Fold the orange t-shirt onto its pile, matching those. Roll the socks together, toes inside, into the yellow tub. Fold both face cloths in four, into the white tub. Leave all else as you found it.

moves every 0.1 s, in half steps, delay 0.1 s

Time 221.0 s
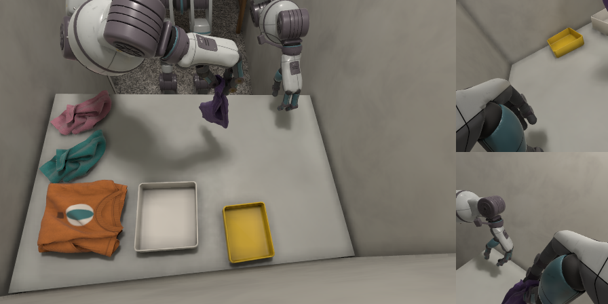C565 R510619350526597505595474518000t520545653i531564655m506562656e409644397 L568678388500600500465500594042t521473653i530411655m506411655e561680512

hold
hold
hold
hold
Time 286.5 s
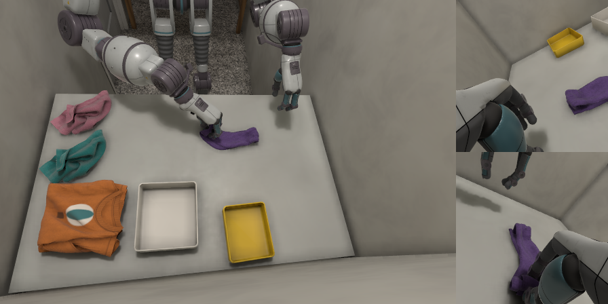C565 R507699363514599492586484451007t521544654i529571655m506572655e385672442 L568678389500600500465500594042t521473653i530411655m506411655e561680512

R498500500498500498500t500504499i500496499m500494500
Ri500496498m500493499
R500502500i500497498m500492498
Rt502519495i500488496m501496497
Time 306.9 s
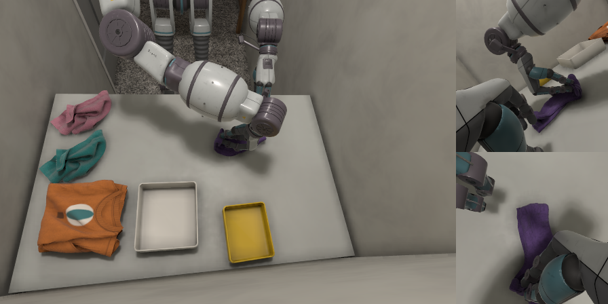C565 R522695354426563524560578480000t520548654i534562655m506563654e445629390 L550688391502593463496537593042t521473653i530411655m506411655e557674546

R517498495497490493500e502480488
R516504498497490491500e497494495
R512504498498490490500
R510504500499492492500
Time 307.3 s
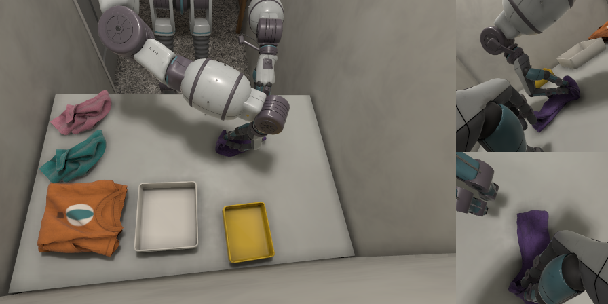C565 R526695353427566518564575484000t520548654i534562655m506563654e446626388 L550688391502593463496537593042t521473653i530411655m506411655e557674546

R506504499499494494500
hold
hold
R500502500
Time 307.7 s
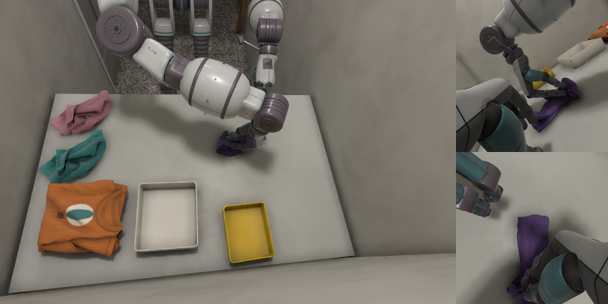C565 R527696352429569514568572486000t520548654i534562655m506563654e445626388 L550688391502593463496537593042t521473653i530411655m506411655e557674546

hold
hold
hold
R500498500500500498500t504531487i495481491
R502496500499500494500t503521492i496488495m500498498
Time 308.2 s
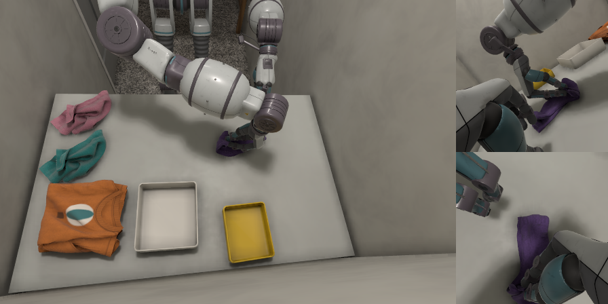C565 R527696352429569514568572486000t520548654i534562655m506563654e445627388 L550688391502593463496537593042t521473653i530411655m506411655e557674546

R502494500497500491500t502502497i498505499m500509500
R502492500498500490500t503487500i499514500m500516501
R502490498498500488500t503485500i498517500m500515501
R502490498498500488500t502486500i499514499
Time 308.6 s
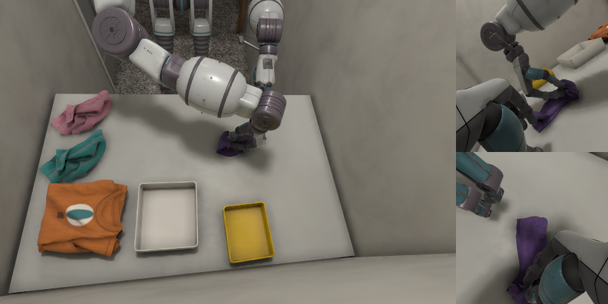C565 R528695352433573513572568485003t520547653i531569655m506572654e441627388 L550688391502593463496537593042t521473653i530411655m506411655e557674546

R500492498498500488500t500495500i500505499m500503500
R502492500498500490500
R500494500499500492500
R502496500499500494500t500501500i500499500
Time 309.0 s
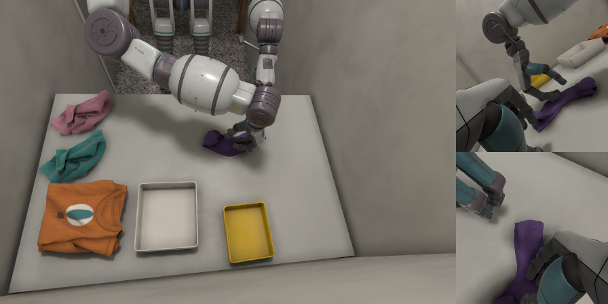C565 R529693352440579512577561484027t522534653i530582654m506581655e436629388 L550688391502593463496537593042t521473653i530411655m506411655e557674546

hold
R500500500500500498500
hold
hold
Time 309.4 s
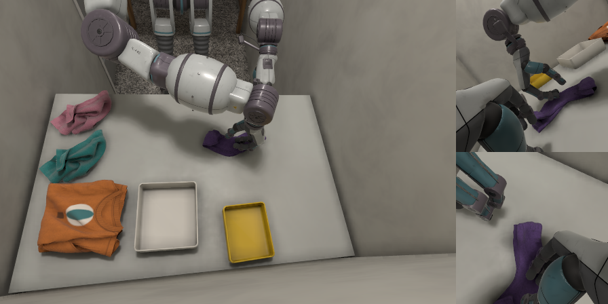C565 R529693352442581511579559484025t522535653i530581654m506581655e434629388 L550688391502593463496537593042t521473653i530411655m506411655e557674546

hold
R496498501499502496500t500498500i500502500m500502500
R490494502498502490500t500494500i500506500m500506500
R481490503496502483500t500492500i500508500m500507500
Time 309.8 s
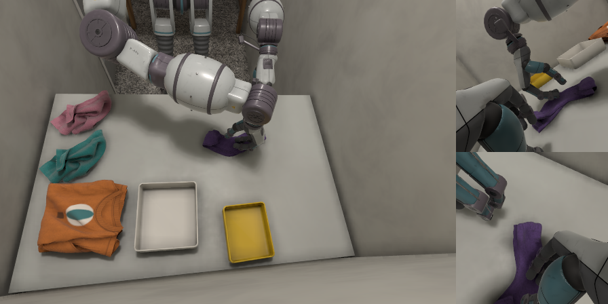C565 R529693352444582511580557483028t522534653i530582654m506582655e433630388 L550688391502593463496537593042t521473653i530411655m506411655e557674546

R477488503495502479500
R473488504494502475500
R473486504494502473500
R473486504496502473500
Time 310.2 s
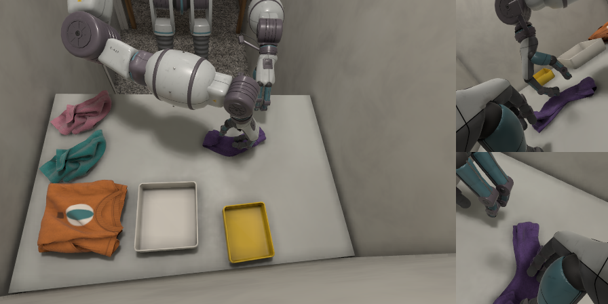C565 R524691353458590508588543480041t521527653i530589654m506589655e420634389 L550688391502593463496537593042t521473653i530411655m506411655e557674546

R475488504496502475500
R479492503497502481500
R486494502498502488500
R494496501499502492500
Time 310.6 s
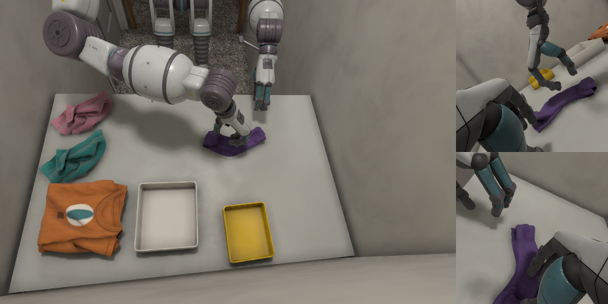C565 R521689353472596506593529478041t521527653i530589654m506589655e406638393 L549688391502593463496537593042t521473653i530411655m506411655e557674546

hold
hold
R500500500
hold
R500500500e510518514
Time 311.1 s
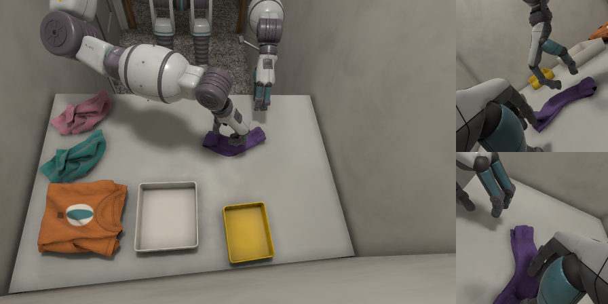C565 R520688353475597506594525477041t521527653i530589654m506589655e403639394 L550688391502593463496537593042t521473653i530411655m506411655e557674546

Re523544532
R502502502e533560546
Re537560548
Re543554549
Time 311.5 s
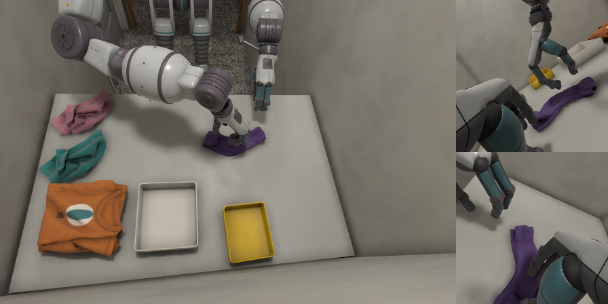C565 R520688353476597506594525477041t521527653i530589654m506589655e407646400 L549688391502593463496537593042t521473653i530411655m506411655e557674546

Re545552549
Re549550550
R502502502500498502500e553546551
Re547532539
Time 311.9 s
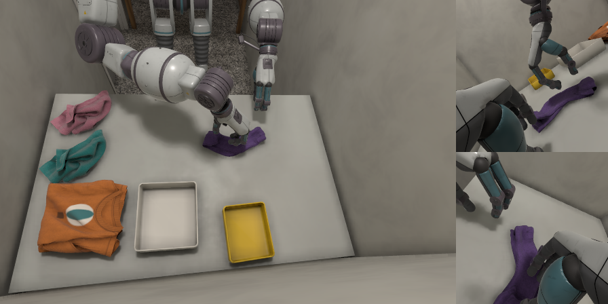C565 R520688353476597506594525477041t521527653i530589654m506589655e416657410 L550688391502593463496537593042t521473653i530411655m506411655e557674546

hold
hold
hold
R488500502499502496500
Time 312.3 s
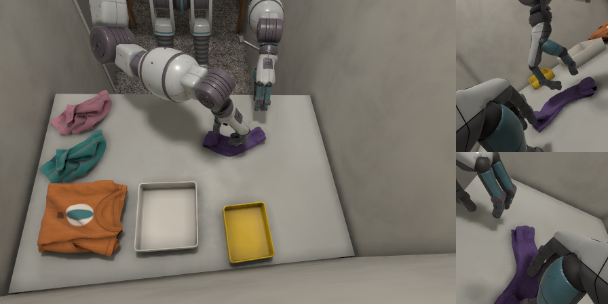C565 R520688354475597506594525478041t521527653i530589654m506589655e421661415 L550688391502593463496537593042t521473653i530411655m506411655e557674546

R475500506498502490500e452508509
R462502510496502485500e425508513 L500500502
R456502511495500481500e419512524
R453506513494502475500
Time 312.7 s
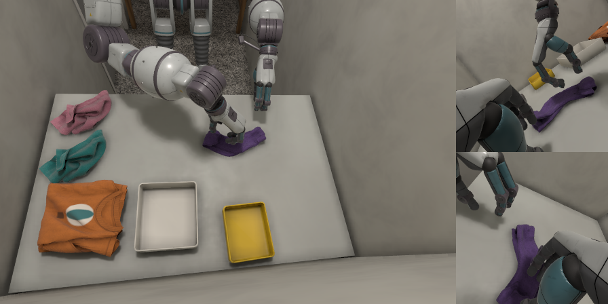C565 R517688354479598505595521476041t521527653i530589654m506589655e413663417 L550688391501593463496537593042t521473653i530411655m506411655e557674546

R453512513494502473500
R459518514494502471500
R468520509492502471500
R479522507494502475500
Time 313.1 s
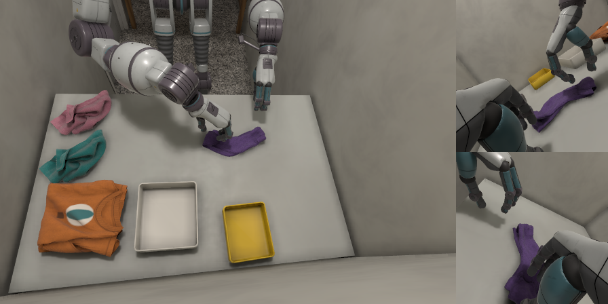C565 R508690357499600500597501475041t521527653i530589654m506589655e398668427 L550688391502593463496537593042t521473653i530411655m506411655e557674546

R487524504495502481500
R496528501498502490500
R498532500
R500520498
